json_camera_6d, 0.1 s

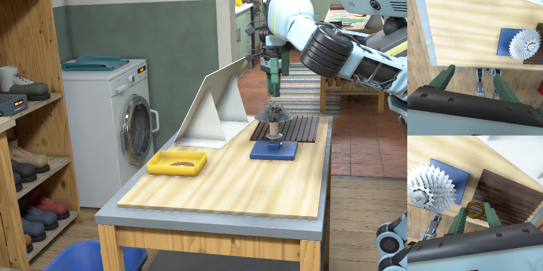R 250 -155 1897, 6 95 30, -32 -26 91, 41. L 222 -175 1533, 6 95 30, 42 -30 86, 89. Base. Camera 640, -5 -95 -30
{"right": {"position": [0.250, -0.155, 1.897], "rotation": [-0.946, 0.150, -0.287, -0.318, -0.263, 0.911], "gripper": 0.041}, "left": {"position": [0.222, -0.175, 1.533], "rotation": [-0.906, -0.074, 0.416, 0.418, -0.301, 0.857], "gripper": 0.089}, "base": [0.000, 0.000, 0.000]}

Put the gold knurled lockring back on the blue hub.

{"right": {"position": [0.243, -0.156, 1.847], "rotation": [-0.881, 0.192, -0.432, -0.468, -0.236, 0.852], "gripper": 0.032}, "left": {"position": [0.222, -0.174, 1.533], "rotation": [-0.906, -0.073, 0.416, 0.418, -0.301, 0.857], "gripper": 0.089}, "base": [0.000, 0.000, 0.000]}
